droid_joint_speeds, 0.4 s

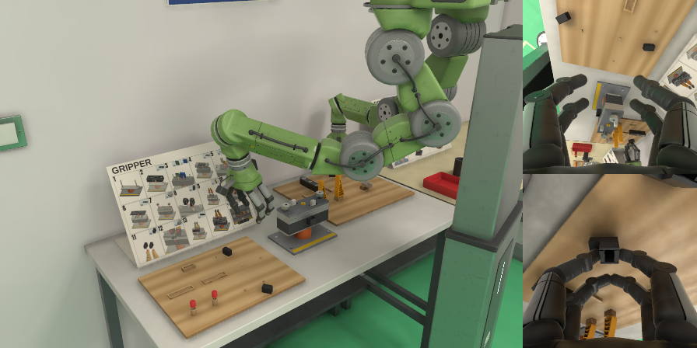R joints 24 20 23 45 146 117 -97, 516 -363 50, -9 14 -99, -83 -56 -1, 18, tips 19 -17 146, 18 17 146, -18 6 142, -18 -5 142. L joints 30 -35 81 61 131 152 -91, 386 308 189, -1 -26 -96, 100 -4 0, 59, tips 19 38 146, 18 -37 146, -18 -38 146, -18 37 146. Torso joints 822. Base. Camera -326 1133 762, 58 -71 -40, -78 -63 -2

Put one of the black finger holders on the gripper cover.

[-0.17, -0.51, 0.50, 0.43, -0.30, 0.59, 0.04, 0.97, 0.000, 0.000, 0.000, 0.000, 0.000, 0.000, 0.000, 0.000, 0.000, 0.000, 0.000, 0.000, 0.01, -0.01, 0.00, 0.00, 0.00, 0.00, -0.01, 0.53, 0.000, 0.000, 0.000, 0.000, 0.000, 0.000, 0.000, 0.000, 0.000, 0.000, 0.000, 0.000, 0.000, 0.000, 0.000, 0.000]
